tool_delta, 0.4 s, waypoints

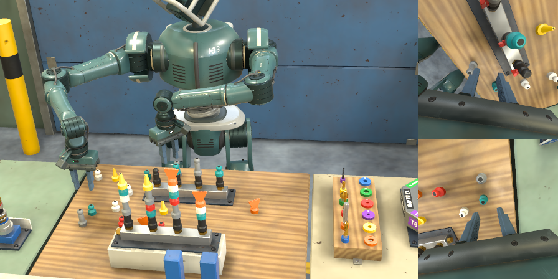R -453 1072 1565, -1 100 1, -99 -1 16, 36. L -191 1073 1708, 0 100 -1, -78 0 -63, 36. Base. Camera 1179, -3 51 86, 100 6 0

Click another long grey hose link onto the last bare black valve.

R500500500 L475459527500500500500 B500500500
